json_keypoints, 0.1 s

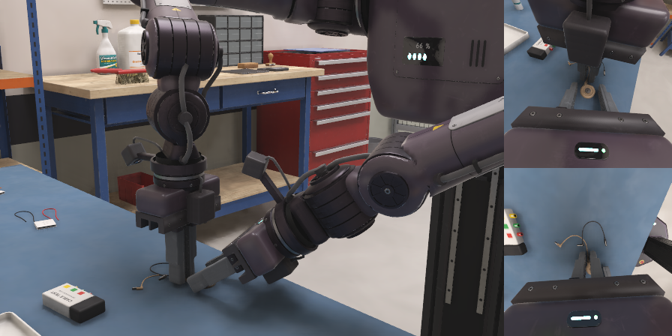R 477 -194 863, 0 0 -100, -99 -10 0, 8. L 465 -158 866, 24 -78 -58, -96 -29 0, 40. Camera 944 315 1183, -74 -62 -25, -64 77 0
{"right": {"points": [476.6, -193.8, 983.5, 490.9, -192.3, 863.5, 463.0, -195.2, 863.4]}, "left": {"points": [436.2, -64.5, 935.5, 435.9, -167.1, 866.5, 493.2, -149.8, 866.4]}}

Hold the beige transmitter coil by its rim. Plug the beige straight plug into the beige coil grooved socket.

{"right": {"points": [476.6, -193.9, 983.4, 493.3, -192.2, 863.5, 460.6, -195.5, 863.4]}, "left": {"points": [436.1, -64.2, 935.2, 435.8, -166.8, 866.2, 493.0, -149.6, 866.2]}}
